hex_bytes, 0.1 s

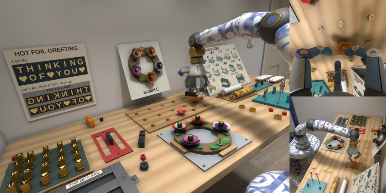R 241 273 789, 1 100 -1, 20 1 98, 35, tips 0 -25 133, 22 13 132, -22 13 132. Base. Camera 344, -3 32 95, 100 9 0

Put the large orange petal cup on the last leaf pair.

81484F8008058077D4C05800800800800800800800800800800800800
